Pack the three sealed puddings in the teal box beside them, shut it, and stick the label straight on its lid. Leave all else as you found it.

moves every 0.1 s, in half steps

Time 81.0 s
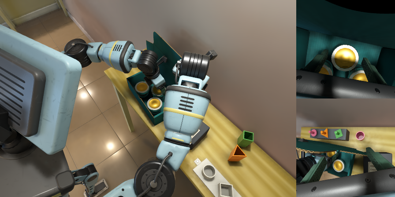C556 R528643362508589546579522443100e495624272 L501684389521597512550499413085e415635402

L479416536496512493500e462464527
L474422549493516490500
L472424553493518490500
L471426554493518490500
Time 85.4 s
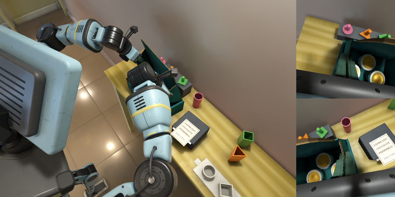C556 R511660359548584525542503409002e496625270 L480661412545584529558497419002e384627420

R476526489514498476500 L479528486515500475500
R478528491514498476500 L482530487515500478500
R479530492515498478500 L483530488515502478500
R480532494514498476500 L485532489515502478500
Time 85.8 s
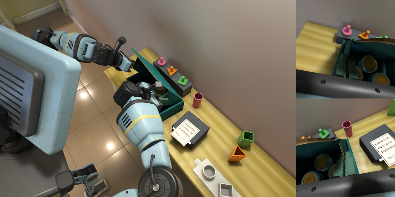C556 R507666356565568535543505410002e499627266 L476667409562568539558495418002e374633423

R483532494512496478500 L486532491514502479500
R488526492502490482500 L489526497515510489500
R495518491492484486500 L492518500517516501500
R497512494492486494500 L496512501511512506500
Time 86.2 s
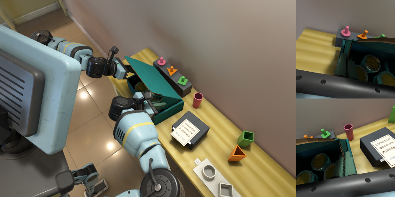C556 R505670355573555541547503412002e500628264 L474671408572555543553497415002e368639425

hold
hold
R496506501496498504524
hold
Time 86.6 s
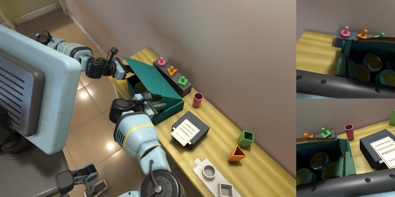C556 R504671354573554543551499414009e500628264 L473671409573553543550500414002e367639425

hold
R503500500500500503500
R500498497
R485484487503502506500
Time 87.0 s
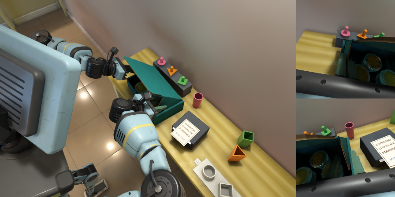C556 R504671354572555542551499414026e500629263 L473671409573553543550500414002e367639425

R473468476508502512500
R471460469515504522500
R477460467517506528500
R494468464519508532500
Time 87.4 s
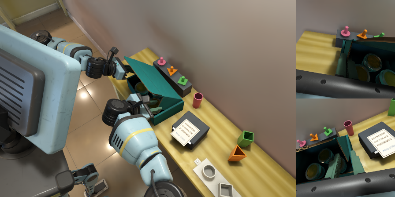C556 R499664349566560545548512413026e502626256 L473671409573553543550500413002e367639425

R513478464519508532534
R528488463520508531500
R537496466520506531540
R539502477520506531537
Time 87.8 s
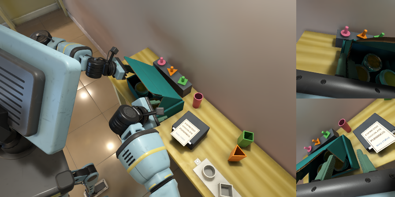C556 R502660341554567551537536414056e506631241 L473671409573553543550500413002e367639425

R536506489520508531540
R528510495519508532527
R523510501520506531500
R518510508520506531500
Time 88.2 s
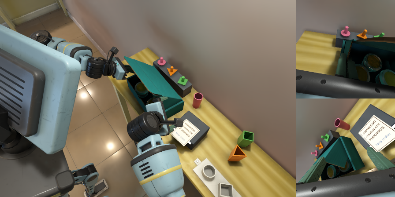C556 R509662339539570561520558421104e507638232 L473671409573553543550500414002e367639425

R512510513520508531500e500522489
R503510521520508531500e502522496
R495508527520506531500e501524501 Le504494499
R489510529520506531500
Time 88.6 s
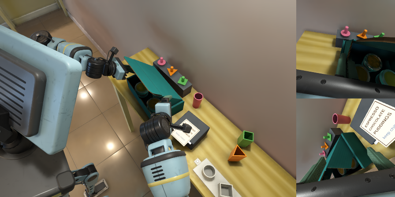C556 R510664343526567569500571430104e507643231 L473671409573553543550500414002e367639425

R486508532520508531500
R483514535519506532500
R480510537520506531500
R477512537520508531500
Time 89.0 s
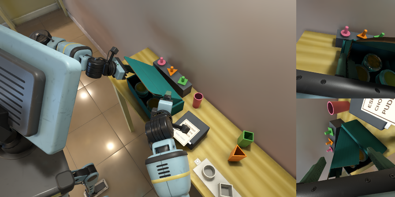C556 R507666351514561578479579442104e507650233 L473671409573554543550500414002e368638425

R476510536519508529466
R480508529516504523500
R488506519511502515500
R495504510505502509500
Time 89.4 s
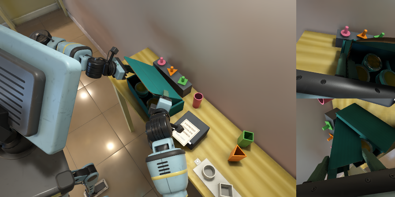C556 R503667357508553584463580453073e506656236 L473671408573553543550500414002e368638425

hold
hold
hold
hold
R497508500499498499533
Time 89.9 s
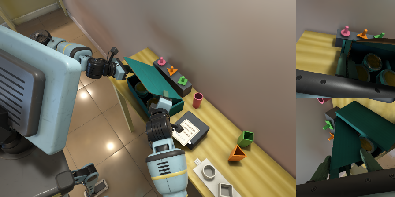C556 R503667358507552585461580454073e506657236 L473672408573553543550500414002e367638425

hold
R500502500499500499500
R500500500
hold
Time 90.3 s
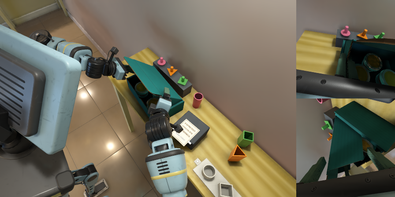C556 R502668358507553585461580454105e506657237 L473671409573554543550500414002e368638425

hold
R501502501
R500504506
R498504507
hold
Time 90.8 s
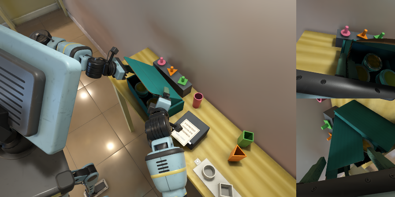C556 R502668359507553585462580454105e506657238 L473671409573554543550500414002e368638425

hold
hold
hold
R503500500
hold
R501500499
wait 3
